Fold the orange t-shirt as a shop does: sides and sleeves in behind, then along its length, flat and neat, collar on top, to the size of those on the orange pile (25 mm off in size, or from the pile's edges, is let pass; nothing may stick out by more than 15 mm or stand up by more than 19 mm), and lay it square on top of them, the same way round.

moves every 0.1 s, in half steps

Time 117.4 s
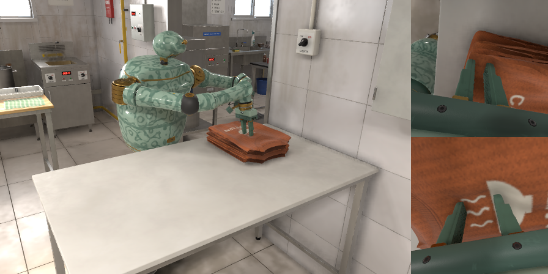C522 R553649634515599497445510583040e483601597 L553651684507600496556493417014e547613757

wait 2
R500498500 L500496500
R500492500 L500490500
R500482500 L500480500
R500472500 L500472500
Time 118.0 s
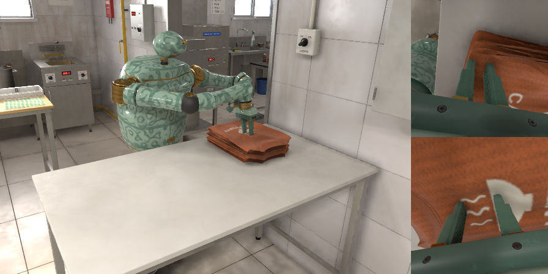C522 R553647633515599497445510583040e484600597 L553649684507600496556493417014e548612757

R500464500 L500464500
R500462500 L499462502
R500460500 L497460500
R499460502 L497462500
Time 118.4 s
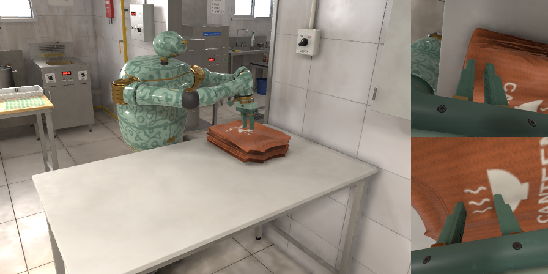C522 R554640633515599497445510583040e484595598 L553641684507600496556493417014e549608756

R499460502 L500462500
R499460502 L500462500
R500464500 L500464500
R500468500 L497468500e505476497
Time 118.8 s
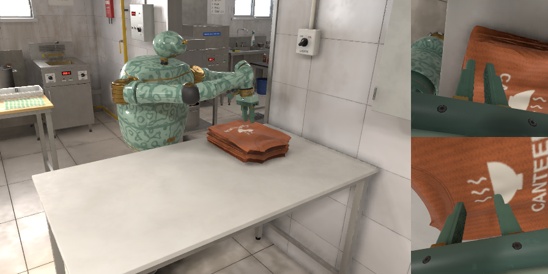C522 R554632634515599497445510583040e484590599 L554633684507600496556493417014e551604754

R497476500 L497476500e503478500
R497484500 L499484502e500484503
R500490500 L500492500
hold
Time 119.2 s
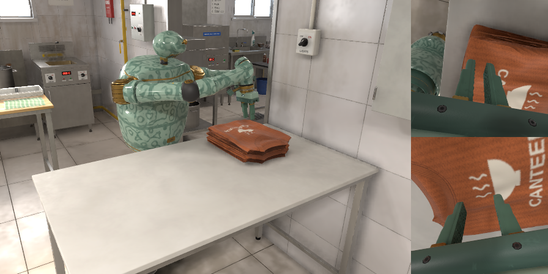C522 R554628634515599497445510583040e484587599 L553630684507600496555493417014e551601754

hold
hold
R495500503 L496498499
R491500508500498500496 L494498498499500502500
